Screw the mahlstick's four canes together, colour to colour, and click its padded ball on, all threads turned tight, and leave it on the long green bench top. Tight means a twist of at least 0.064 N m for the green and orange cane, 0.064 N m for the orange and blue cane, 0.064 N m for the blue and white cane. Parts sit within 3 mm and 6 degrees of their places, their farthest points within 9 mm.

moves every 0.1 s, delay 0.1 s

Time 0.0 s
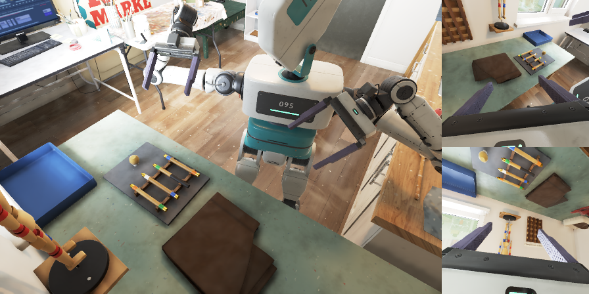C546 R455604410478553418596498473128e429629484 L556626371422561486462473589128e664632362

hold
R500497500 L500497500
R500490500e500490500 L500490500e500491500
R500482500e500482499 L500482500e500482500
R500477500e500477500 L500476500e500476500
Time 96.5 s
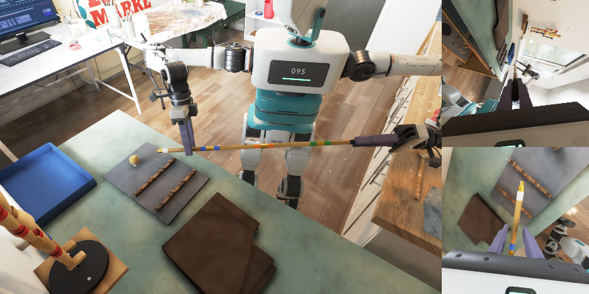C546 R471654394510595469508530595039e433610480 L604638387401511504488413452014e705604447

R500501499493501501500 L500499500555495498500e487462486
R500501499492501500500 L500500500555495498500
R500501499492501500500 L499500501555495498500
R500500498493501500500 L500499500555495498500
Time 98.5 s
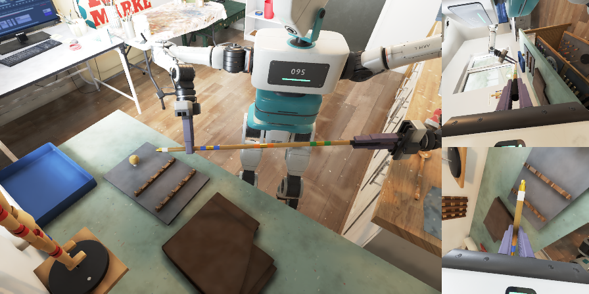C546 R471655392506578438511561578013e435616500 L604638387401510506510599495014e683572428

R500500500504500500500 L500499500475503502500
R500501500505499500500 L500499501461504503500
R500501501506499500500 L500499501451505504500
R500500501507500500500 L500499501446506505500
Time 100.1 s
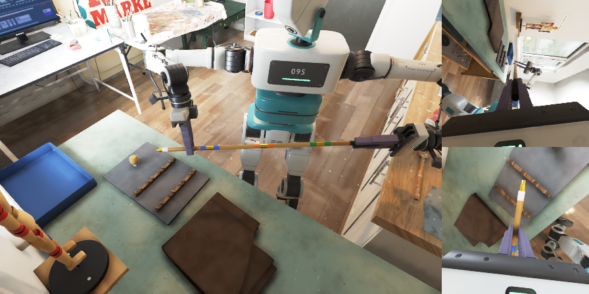C546 R471656393510596475508524597013e434610476 L604638387401510505490401496014e706614447

R500501501508499499500 L500499503446507504500
R501501501508499499500e502493487 L500498503445507504500
R501500501507499500500 L500499503445508504500
R501499501507499500500 L500499502445508504500
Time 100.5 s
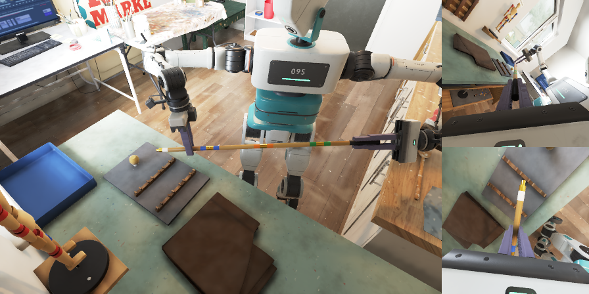C546 R471656394511598485507514599013e434608471 L604638387401510505496423563014e706614447

R501500501507499499500 L500499503445507504500
R500500501507499500500 L500499503445507504500
R501499501507499500500 L500499502445507504500
R501500501508500500500 L500500501445507504500
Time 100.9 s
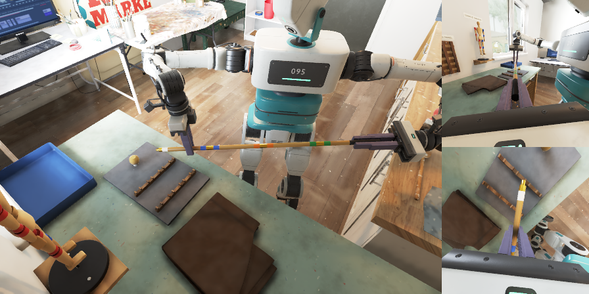C546 R471656394511599496506503600013e436606465 L604638387401510506505495600014e706614447

R500500501508499500500 L500500502445507504500
R500500501507499499500 L500499502445506504500
R500500502507500499500 L500499502447506504500
R500500502506500500500 L500499501456505503500
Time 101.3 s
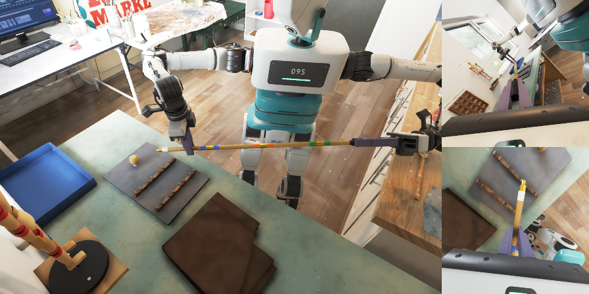C546 R471656395512599508504492600013e438605459 L604638387401510506511570571014e706614447

R500501500504500500526 L500500501469504502500
R500500500502500500500 L500499501483502501500
hold
hold
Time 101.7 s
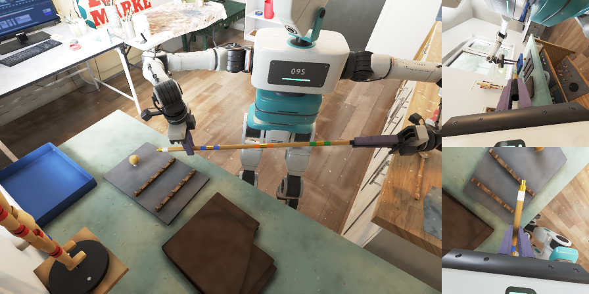C546 R472656395512598513504486599022e439605456 L604638387401510506512592538014e706614447

R500500500
L500499500500500502500
hold
hold
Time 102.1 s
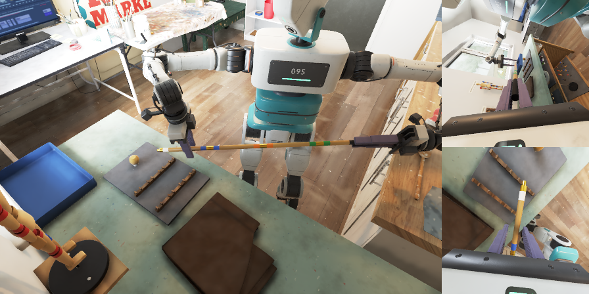C546 R472656395512598513504486599039e439605456 L603638387401511507513592538014e706613447

hold
R500500500499500500500 L500499501512498501500
R500500499497500500500 L500499501525497501500
R500500499494500500500 L501500501538496500500
R500500499493501500500 L501500500549496499500
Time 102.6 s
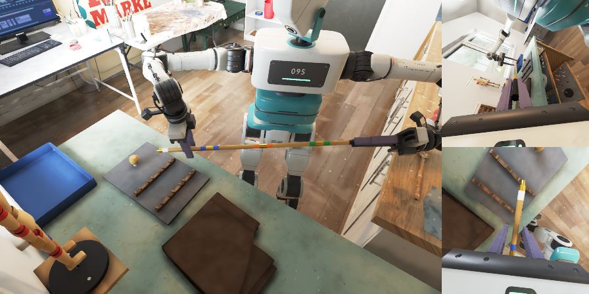C546 R472656395512599511504488599039e438605457 L603638387401510506512583554014e706614447

R500500499493501500500 L500499500554495499500
R500500499492501500500 L500499501555495499500
R500500499492501501500 L500499501555494499500
R500499499493501501500 L500499501555494499500
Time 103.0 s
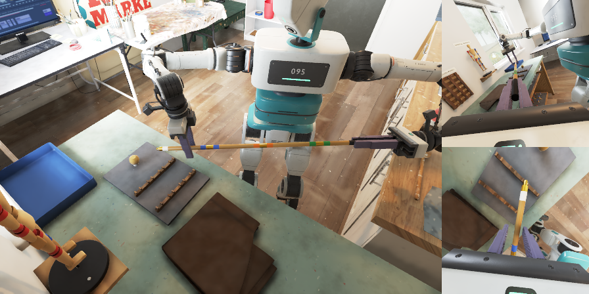C546 R471656394511599498506501600039e436606464 L604638387401509506507511599014e706614447

R500500499493500500500 L500499501555495500500
R500500499493500500500 L501499501556495500500
R500500499493501500500 L500499501556495499500
R500499499492501500500 L500499501555495499500
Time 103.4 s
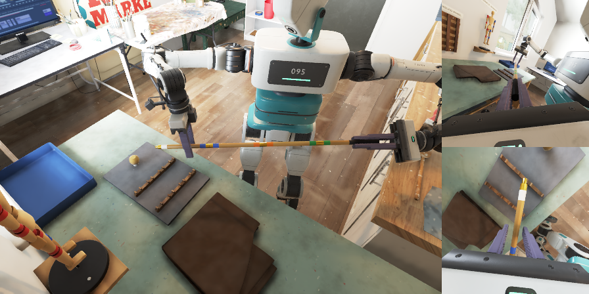C546 R471656394510599487506512599039e435608470 L604638387400508505498434575014e706616449

R500500499492501500500 L500498501555495499500
R500500499493501500500 L500498501556495499500
R500500499493501500500 L501499501556495499500
R499500499493501501500 L501499501555495499500
